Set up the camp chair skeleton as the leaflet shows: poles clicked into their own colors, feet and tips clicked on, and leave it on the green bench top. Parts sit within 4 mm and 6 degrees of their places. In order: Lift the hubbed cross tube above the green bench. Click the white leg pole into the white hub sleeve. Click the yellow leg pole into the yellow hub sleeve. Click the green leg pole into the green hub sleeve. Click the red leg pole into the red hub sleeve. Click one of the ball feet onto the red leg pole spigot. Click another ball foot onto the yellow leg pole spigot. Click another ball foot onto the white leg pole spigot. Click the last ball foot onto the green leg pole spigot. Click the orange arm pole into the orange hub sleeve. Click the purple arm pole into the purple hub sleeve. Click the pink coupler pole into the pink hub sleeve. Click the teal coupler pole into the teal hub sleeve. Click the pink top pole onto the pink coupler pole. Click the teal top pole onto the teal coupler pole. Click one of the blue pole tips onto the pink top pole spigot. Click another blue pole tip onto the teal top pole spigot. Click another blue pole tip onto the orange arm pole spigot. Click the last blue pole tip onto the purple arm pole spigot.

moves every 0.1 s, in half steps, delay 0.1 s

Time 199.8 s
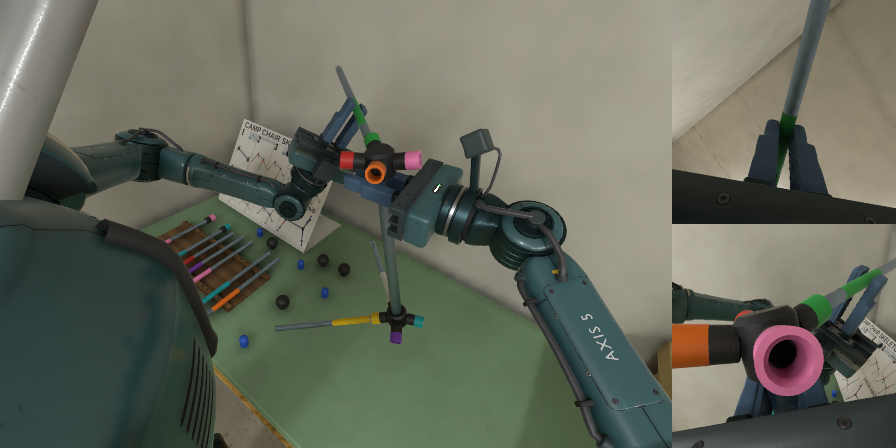C538 R510551346419504558556481581018e566572244 L510536372545411494412457480011e413574388

L502500487
L501500489
L502500492e504496502
L501500494500500500500e504496502
Le502498501
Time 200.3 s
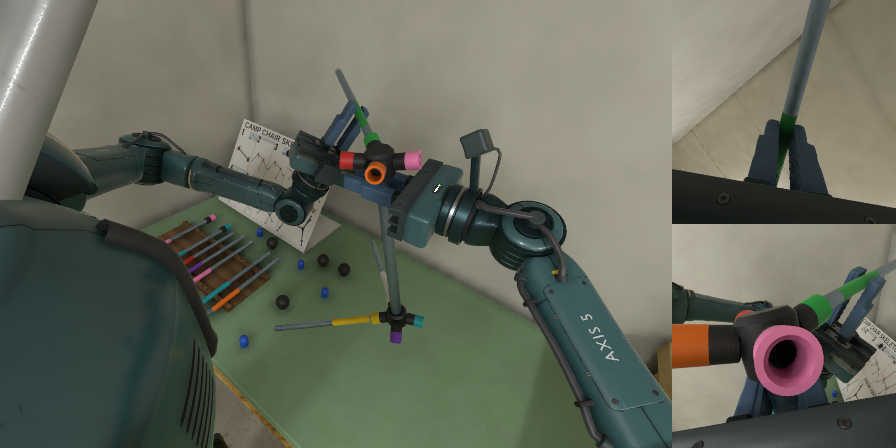C538 R510551346418504558556481581018e566572244 L511536370544410496412457480011e414574388

hold
hold
L500500496
L502500492
L502502486
L501502479500502500500
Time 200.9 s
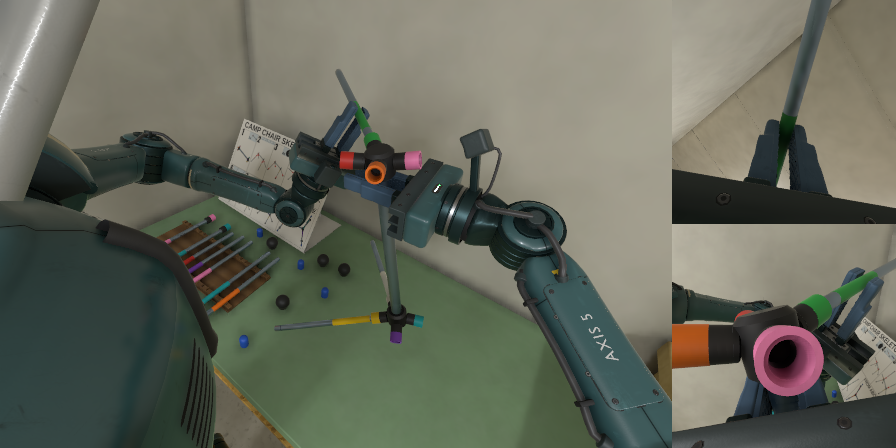C538 R510551346418504558556481581018e566572244 L511537368544411496412457480011e414574387

L504502473
L506502465502504501500
L505504461
L505508462504506502500
L503506466504508502500
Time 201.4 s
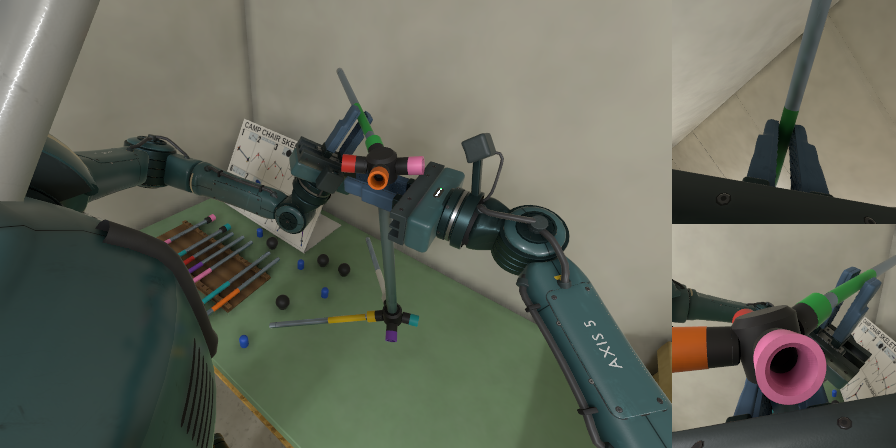C538 R510552344418504558556480581018e566572242 L512537364544410497412457479012e416576387

L503504470
L503504475504506502500
hold
hold
hold
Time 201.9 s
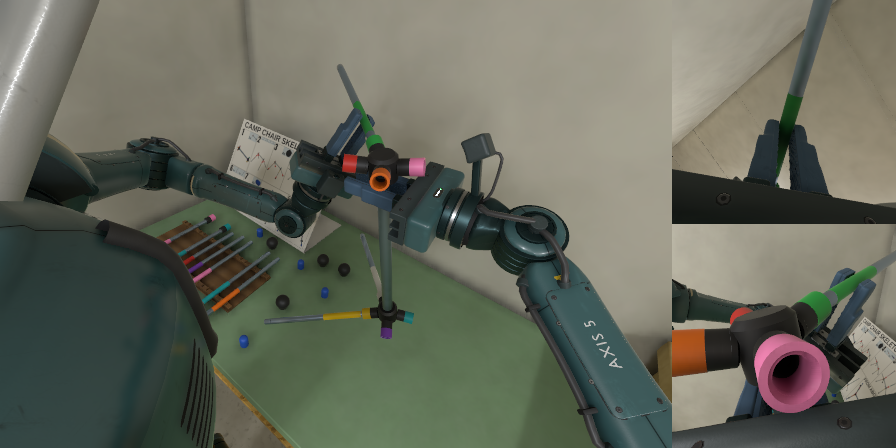C538 R510552344418504558556480581018e566572242 L512537362545411496412457479011e416577387

L501504483504508500500
L500504480504508495500
L500504480505508489500
L501502479506508483500
L503502479506508483500
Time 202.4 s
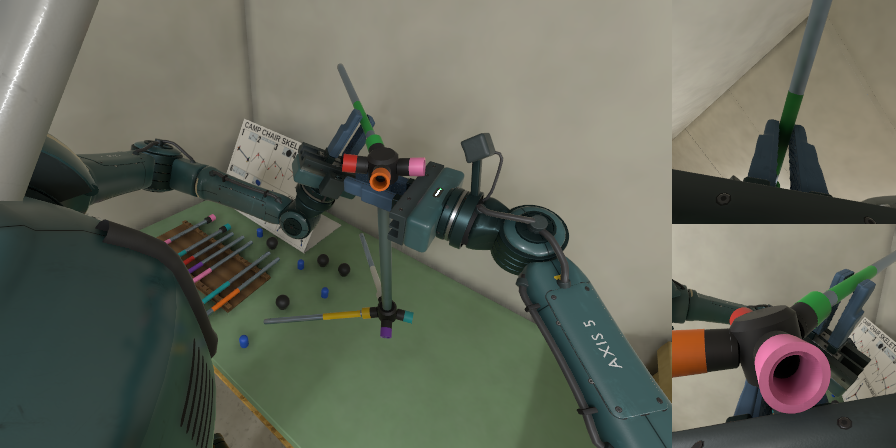C538 R510552344418504558556480580018e566572242 L512537361538408494409464479011e420578386

L502502481506508487500
L501504483506508492500
hold
hold
hold
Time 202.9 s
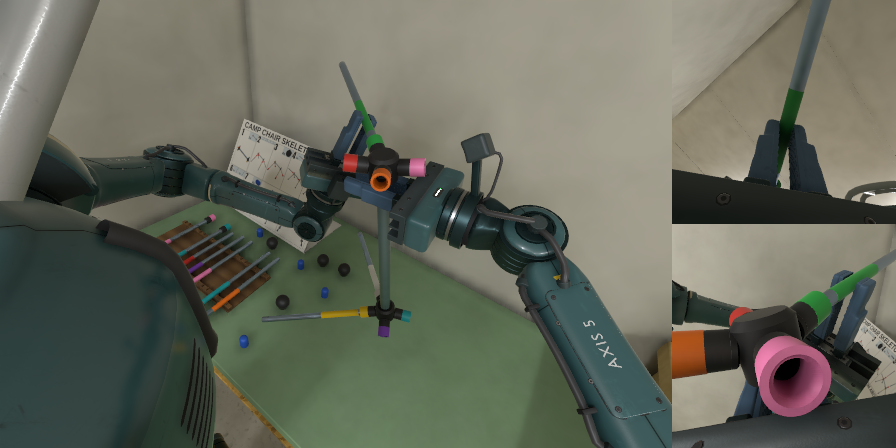C538 R510552344418504558556480581018e566572242 L512537360531405491406472480011e424579385

L501502483502504505500
L501502483502504510500
L502504481501504516500
L502504481500504520500
L502504481500504518500
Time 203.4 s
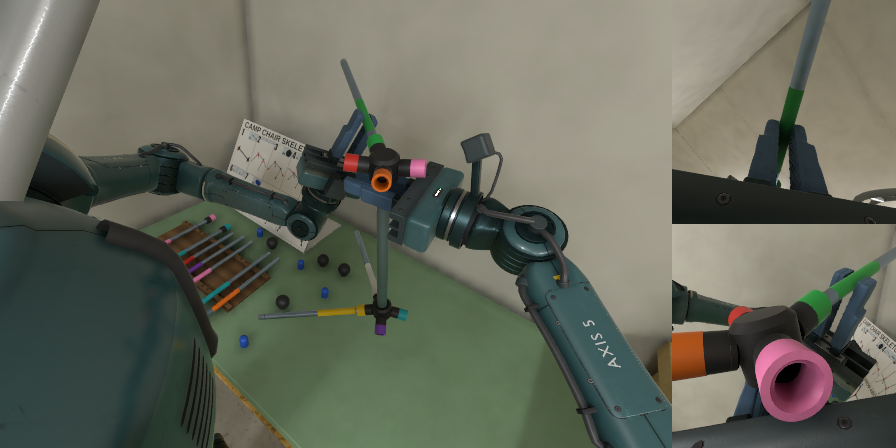C538 R510552344418504558556480581018e566572242 L513536360540408494410462479011e420578386

R500494509 L502504481502504514500
hold
hold
L499504493502506501500
L497504501
